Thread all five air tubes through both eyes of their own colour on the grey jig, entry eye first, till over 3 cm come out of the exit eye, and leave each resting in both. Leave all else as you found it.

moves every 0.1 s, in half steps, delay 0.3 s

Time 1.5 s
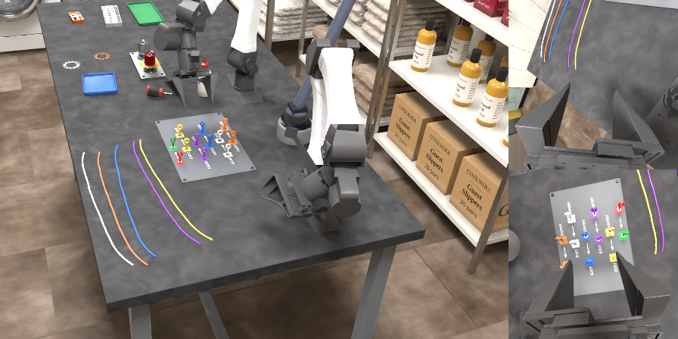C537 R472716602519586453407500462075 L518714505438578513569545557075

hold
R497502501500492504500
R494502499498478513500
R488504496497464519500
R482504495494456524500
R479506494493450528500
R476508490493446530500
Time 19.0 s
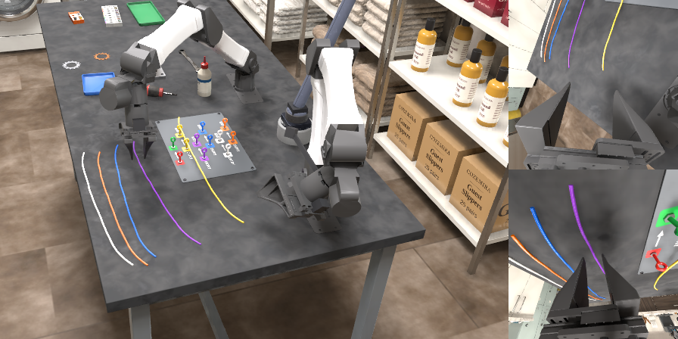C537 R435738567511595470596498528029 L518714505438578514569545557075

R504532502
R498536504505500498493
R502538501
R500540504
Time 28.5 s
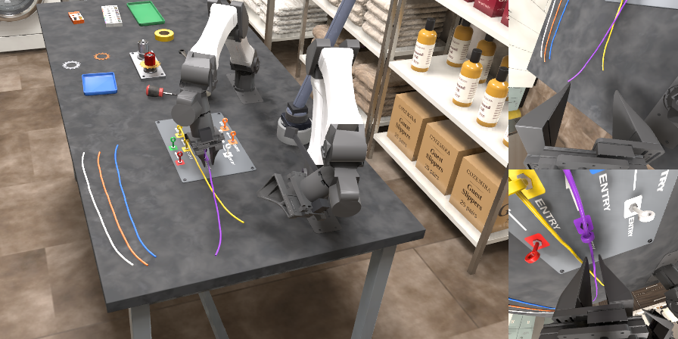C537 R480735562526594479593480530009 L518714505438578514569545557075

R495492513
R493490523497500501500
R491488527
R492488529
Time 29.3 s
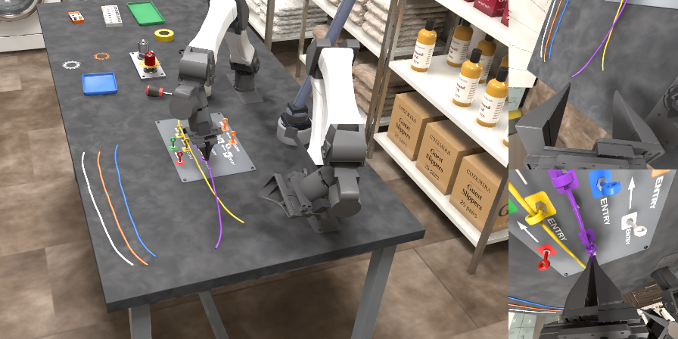C537 R478734568526594478594481530002 L518714505438578514569545557075

hold
hold
hold
hold
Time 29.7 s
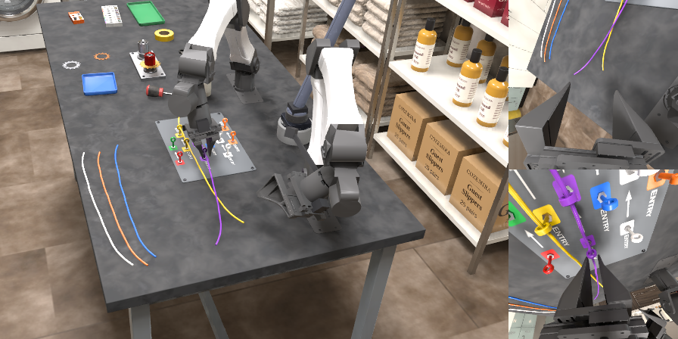C537 R478734570526594478594481530020 L518714505438578514569545557075

hold
R501476498496504503500
R496456498495510506500
R464444500494516508500
R432446501494520508500
R404466503493520510500
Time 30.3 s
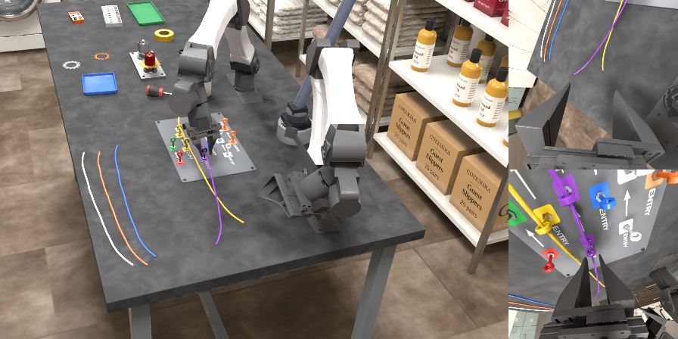C537 R478732570525594477594482528020 L518714505438578514569545557075

R386488507492522512500
R379506508492522512500
R376516506492522512504
R380528506494522512500
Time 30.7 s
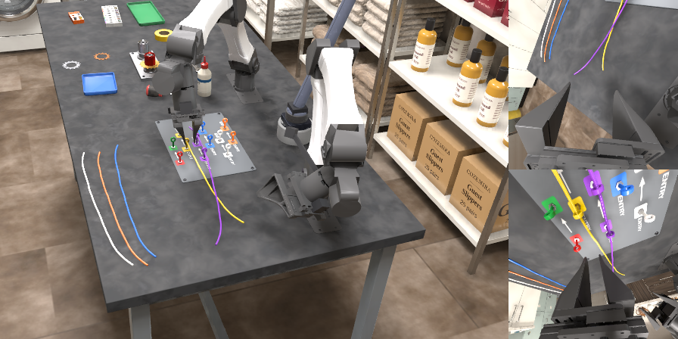C537 R462724570515594470598489515020 L518714505438578514569545557075

R383536505494522512503
R385538504493520510500
R390536504493518510500
R412526504495516509500
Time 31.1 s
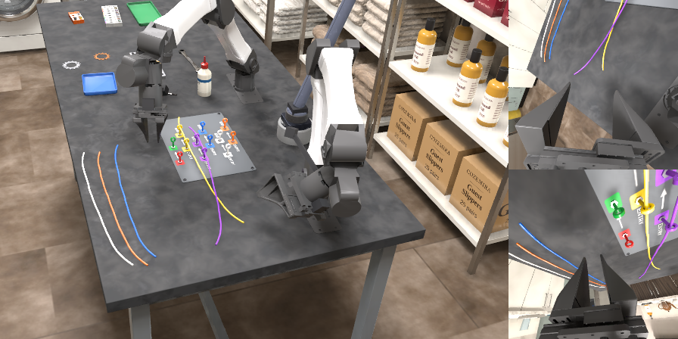C537 R441727571504593464600496501027 L518714505438578514569545557075

R440516503496514507500
R465508502497510505500
R481506502
R491506500499502502500
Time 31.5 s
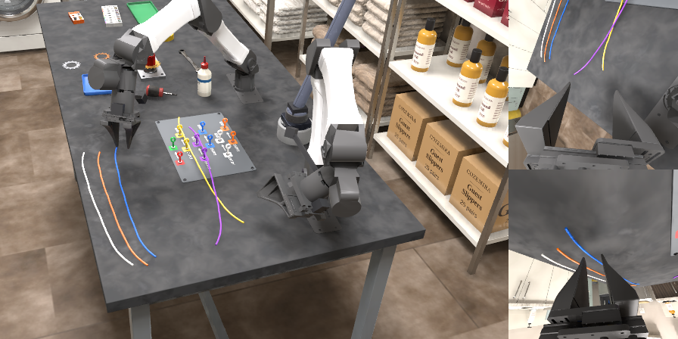C537 R423733572494592461599502490027 L518714505438578514569545557075

hold
R496508503
hold
hold
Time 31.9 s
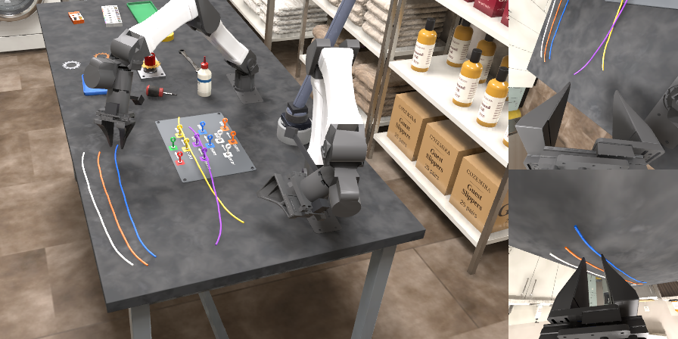C537 R420733572491591459599504487027 L518714505438578514569545557075

hold
R503508477500500500500
R509512453499498502500
R510516442499496502500
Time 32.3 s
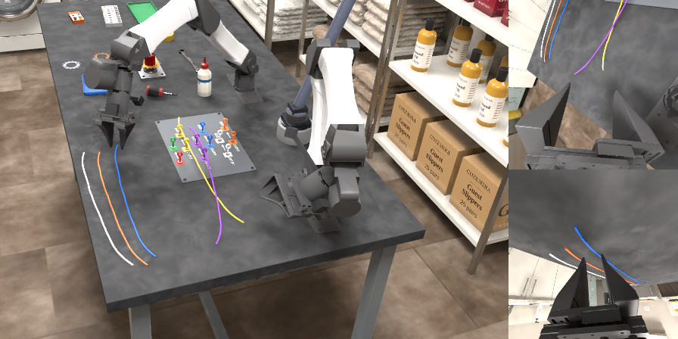C537 R420734572491591459599503487027 L518714505438578514569545557075

R515518449500496500500
R511520465
R506522485
R503526499504500497500
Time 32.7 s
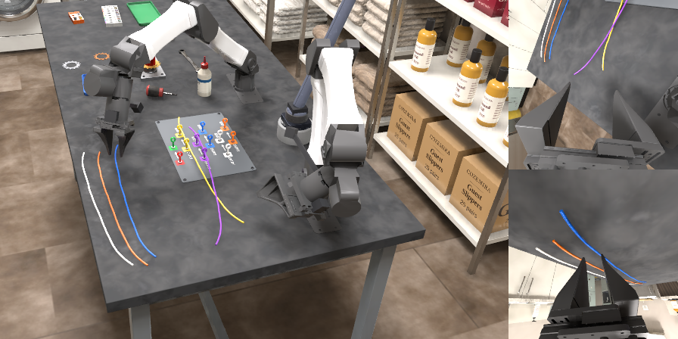C537 R421735564492591459599504488027 L518714505438578514569545557075

R502528501504500497493
R505528503505500498500
R504528505505500498489
R504536506506500496500
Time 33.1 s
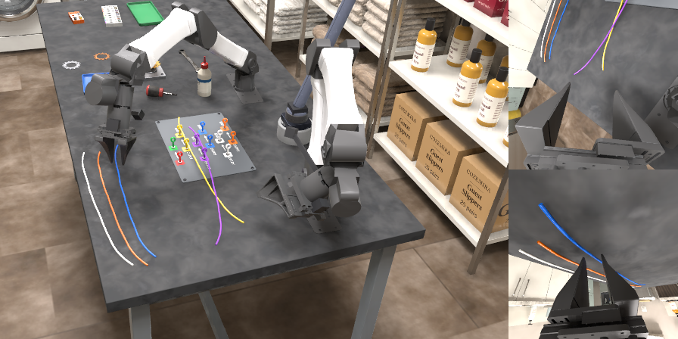C537 R423739561493591459599503489020 L518714505438578514569545557075

R500540509
R500544509508502497500
R504548506509500496500
hold
R504546506508500497503
R503546508508500497503
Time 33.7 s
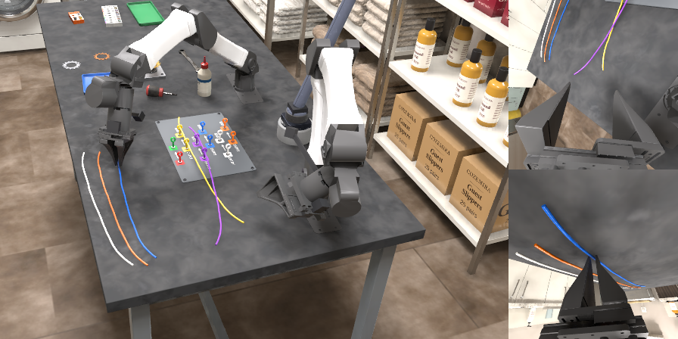C537 R423739561493591459599503489009 L518714505438578514569545557075

R502548510507500495496
hold
R503546508508500497500
hold
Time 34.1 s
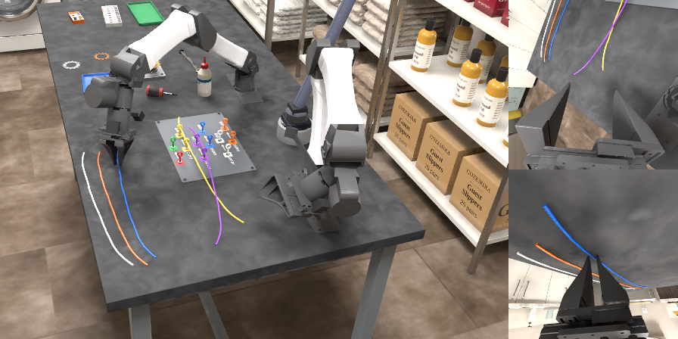C537 R422739561493591460599503489012 L518714505438578514569545557075

R500548509
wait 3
R507516517505496498500
R512490524503488499500
R519488532506478496500
R516490531508472497500
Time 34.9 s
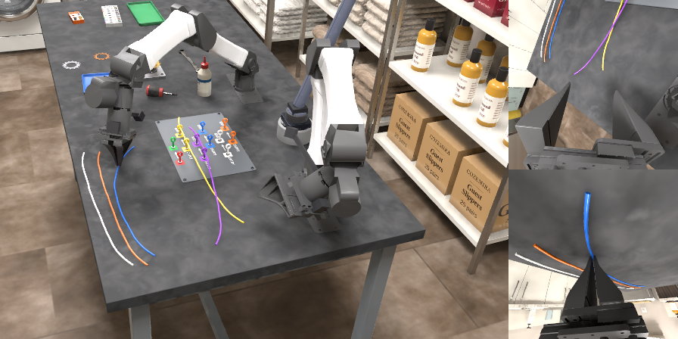C537 R423739561494591460599502489003 L518714505438578514569545557075

R513486527507468499500
R516482531509466500500
R516486531507466499500
R512494529507470499500
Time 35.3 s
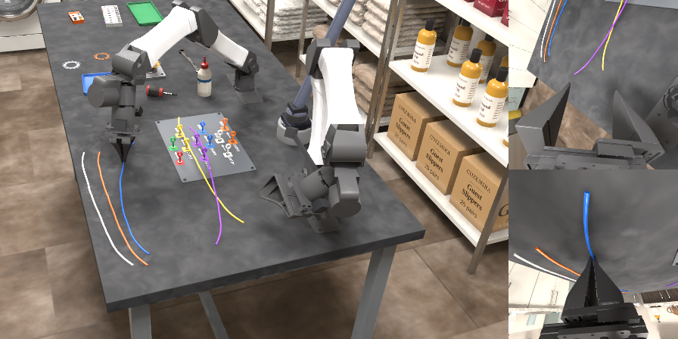C537 R426739566502593463600501508003 L518714505438578514569545557075

R510510523508480497500
R508522515507492495509
R506524510
R504526509505500496500
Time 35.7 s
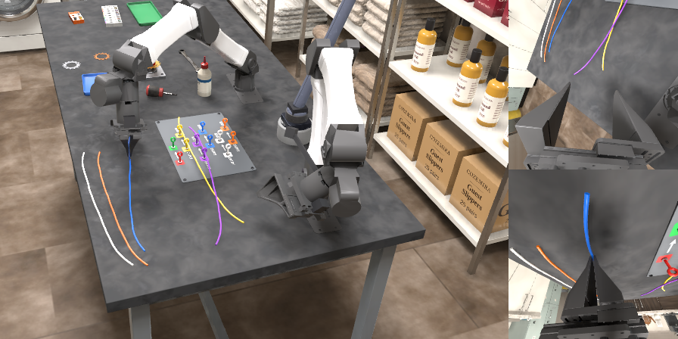C537 R429738571509595470596499528003 L518714505438578514569545557075

R504532509507500495496
R504536509508500493488
R502540510
R502542510507500495500
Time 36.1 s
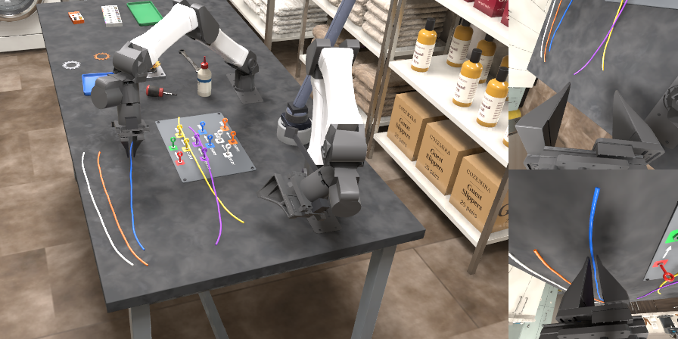C537 R430739572511595471596498528006 L518714505438578514569545557075

R500544509
hold
hold
R513506497504500497504
R525470490501500498500
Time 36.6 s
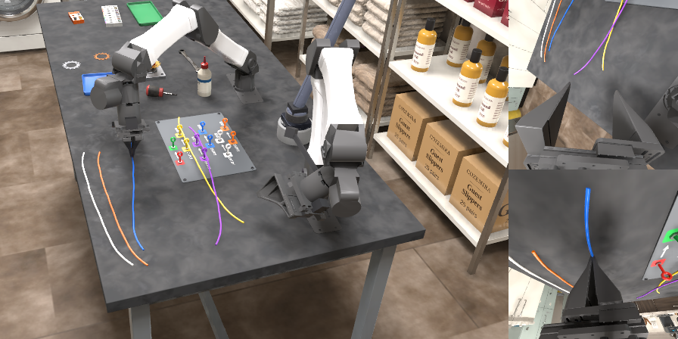C537 R430739572512595471596496528001 L518714505438578514569545557075

R543442495500502496500
R563420496500502496500
R582414488498504495500
R597424482498504495500
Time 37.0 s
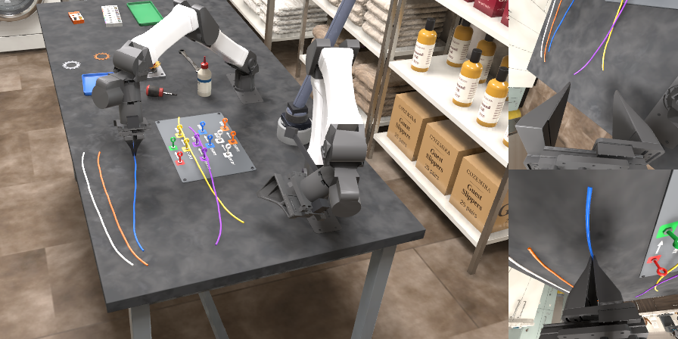C537 R435736571514595473596494528002 L518714505438578514569545557075

R608452479499504493500
R613480482501506489500
R614498484505506487500
R612502483505506487500
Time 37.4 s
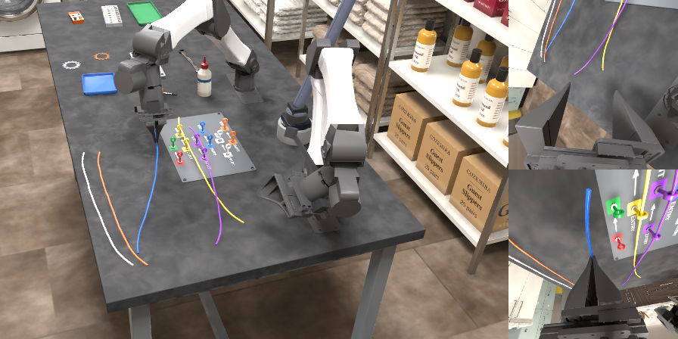C537 R452722568517594472596490525002 L518714505438578514569545557075

R613496482504506488500
R610496482503506490500
R594506488502506492500
R576520496502504492500
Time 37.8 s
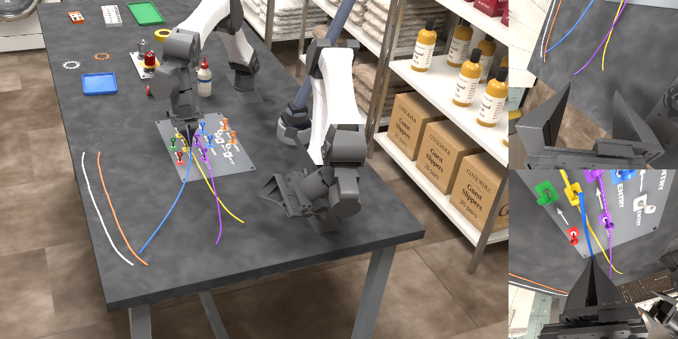C537 R471723565523594474596482522002 L518714505438578514569545557075

R547528504
R521528506
R504516509
R494504508
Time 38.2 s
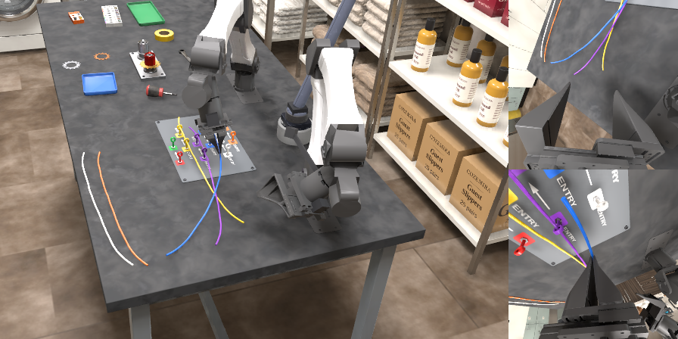C537 R489727563527593475596477518002 L518714505438578513569545557075

R495496504497500501500
hold
hold
R498496499
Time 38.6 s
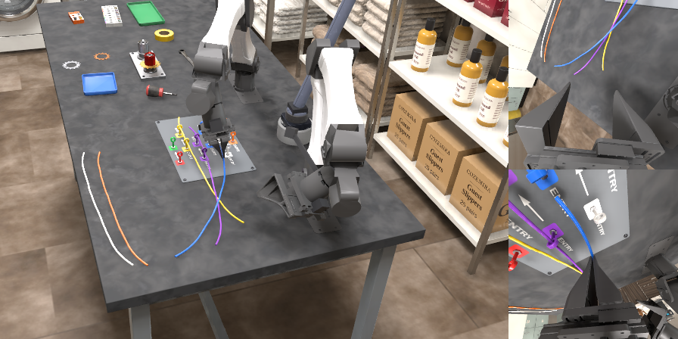C537 R489730565527593475596477518002 L518714505438578514569545557075

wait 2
R492502503
R487508507
hold
R496498503
R498494499
